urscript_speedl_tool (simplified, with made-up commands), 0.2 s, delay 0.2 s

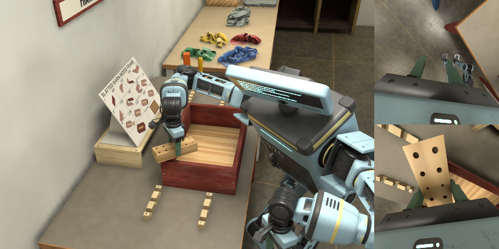R -84 929 1239, 0 100 0, -43 0 90, 60. L 232 945 720, -1 100 0, -39 -1 92, 50. Base. Camera 1117, -2 55 84, 100 3 0

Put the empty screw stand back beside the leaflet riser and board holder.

right: speedl(in_tool([0.203, 0.095, 0.019, -0.01, 0.01, -0.57]), a=5)
right: rq_move(140)
left: speedl(in_tool([0.000, 0.000, 0.000, 0.00, 0.00, 0.00]), a=5)
left: rq_move(139)
set_base([0.000, 0.000, 0.00])
